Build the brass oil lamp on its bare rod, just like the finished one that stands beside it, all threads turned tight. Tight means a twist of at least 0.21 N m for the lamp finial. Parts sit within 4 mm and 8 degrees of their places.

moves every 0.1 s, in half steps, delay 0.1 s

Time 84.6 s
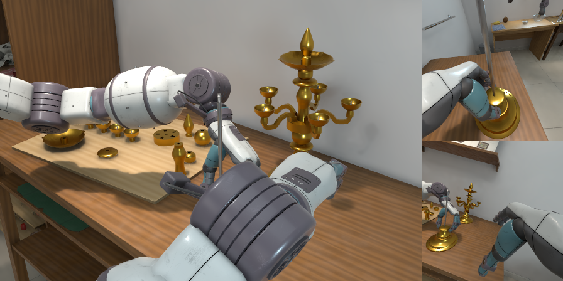C524 R524594389503586551564459565119t521486652i530630654m506630655e427631314 L503638473473591468415493552052t521479654i534405655m509408654e394611545

Lt501508499i500491499m500489500
Lt501506500i500493500
hold
hold
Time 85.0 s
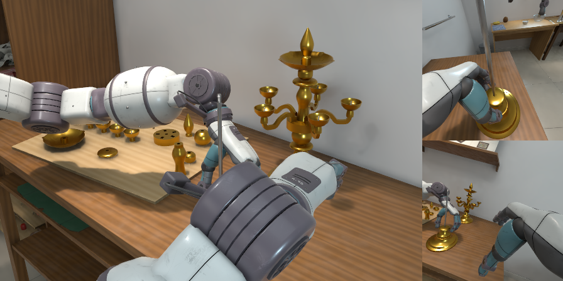C524 R524594389503586551564459565119t521486652i530630654m506630655e427631314 L503638473473591468415493552070t521487653i534397655m509397654e394611545

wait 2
L507492513
L514484529t500498500i500501500m500501501
L523472558501498499500t500496500m500501500
L521468582503498497500t500492500i499502500m500503500
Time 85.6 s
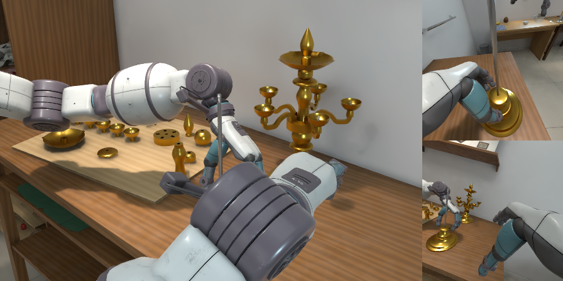C524 R524594389503586551564459565119t521486652i530630654m506630655e427631314 L505636477473591468415493552070t521487653i534397655m509397655e394610546

L499470606507496496500t500499500i500502500m500501500
L472478618509494495500m500501500
L453484625510494490500e428486572
L446488626510494490500
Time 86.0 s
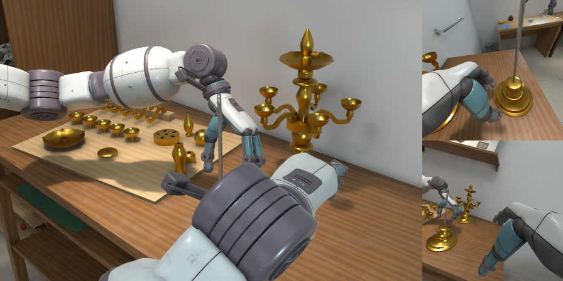C524 R524594389503586551564459565119t521486652i530630654m506630655e427631314 L503630498477593472413494549065t521484653i534398655m509399654e390606553

L446486626511494492500
L446490623511492492500
L449490623511494492500
L451492625511494492500
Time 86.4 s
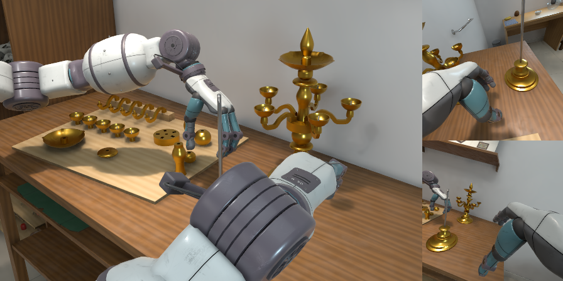C524 R524594389503586551564459565119t521486652i530630654m506630655e426631314 L493628523485597479410496544066t521485653i534399655m509399654e374603567

L455492626511494492500e427480548
L459496628511492492500e430478542
L466502629511492492500e437480535
L476504631511492492500
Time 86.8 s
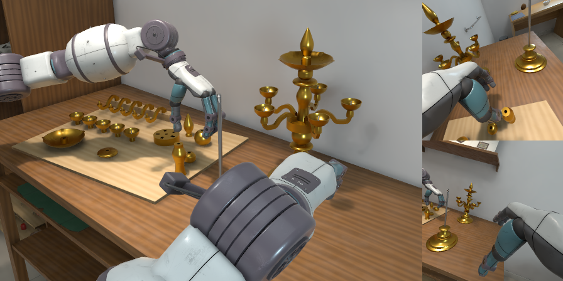C524 R524594389503586551564459565119t521486652i530630654m506630655e426631314 L484627549492599486408499540066t521485653i534399655m509399654e358600576

L489516630513492493500
L506522627514492492500
L524534621514494492500
L537542611511494492500
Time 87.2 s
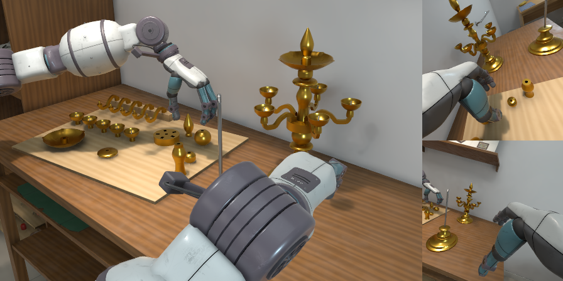C524 R524594389503586551564459565119t521486652i530630654m506630655e427631314 L483630576499600494406501535066t521485653i534399655m509399654e351598580

L535556583509494495500
L524566554507496496500
L512560524
L507546507
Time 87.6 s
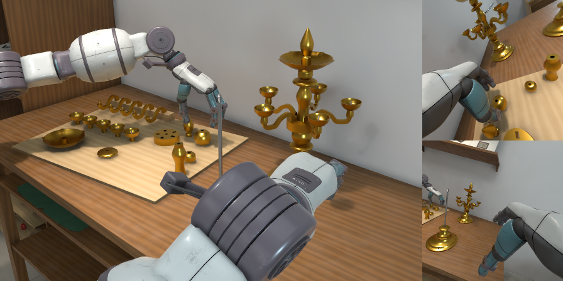C524 R524594389503586551564459565119t521486652i530630654m506630655e427631314 L488641591502600498405503532066t521485653i534399655m509399654e355599578

L501524499
hold
L501500499
hold
